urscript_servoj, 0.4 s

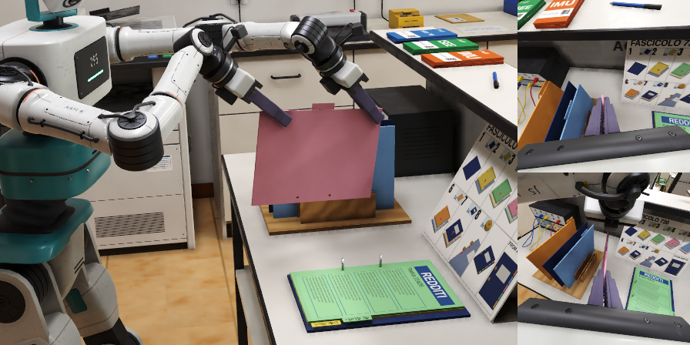R joints 79 25 -67 113 -129 78 51, 540 27 305, 62 41 -67, 52 -85 -4, 4. L joints 93 3 -82 44 -132 86 71, 733 146 277, 53 36 -77, 52 -85 -4, 4. Torso joints 379. Base. Camera 745 -1694 786, -14 93 -33, 99 14 -4
servoj([1.3723, 0.4425, -1.1708, 1.9644, -2.2536, 1.3667, 0.8890]) # right
rq_move(248) # right
servoj([1.6157, 0.0463, -1.4396, 0.7698, -2.3002, 1.5093, 1.2365]) # left
rq_move(248) # left
set_torso([0.379])
set_base([0.000, 0.000, 0.0000])

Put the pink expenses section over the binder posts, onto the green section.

servoj([1.3734, 0.4424, -1.1704, 1.9638, -2.2514, 1.3664, 0.8870]) # right
rq_move(254) # right
servoj([1.6154, 0.0480, -1.4393, 0.7739, -2.2996, 1.5117, 1.2370]) # left
rq_move(208) # left
set_base([0.000, 0.000, 0.0002])
